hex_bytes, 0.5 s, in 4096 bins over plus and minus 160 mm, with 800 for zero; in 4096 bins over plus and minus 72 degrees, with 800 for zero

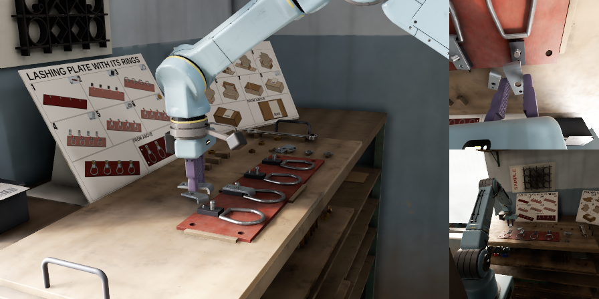R -59 293 845, 4 100 0, -29 1 -96, 24. Base. Camera 1187, 0 26 96, 100 2 0

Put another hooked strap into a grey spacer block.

8ED75B89E8057CC8AEFFF800800800
